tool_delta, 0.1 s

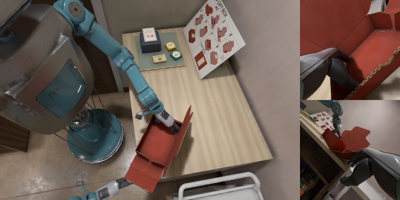R -105 868 21, 55 80 23, 74 -59 32, 48, tips 16 15 125, 21 78 125, 4 78 125. L 81 868 285, 1 100 -1, -86 2 50, 92, tips 14 6 125, 21 -99 125, 5 -103 125. Base. Camera 1704, 0 89 45, 100 -1 0

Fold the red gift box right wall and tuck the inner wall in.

R500525486508504494501t500500500i500500500m500500500 L499504514496500501485t501494502i500505501m499505500 B500500500
